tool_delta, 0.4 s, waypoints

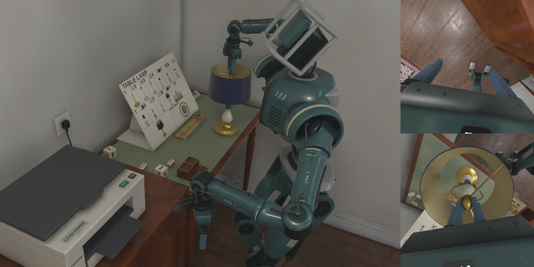R 184 809 1881, 1 100 0, 34 0 -94, 22. L 37 1005 974, 0 100 -1, -13 1 99, 110. Base. Camera 1885, 2 54 84, 100 -4 0

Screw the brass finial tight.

R500500499500500500515 L500500500499500500500 B500500500
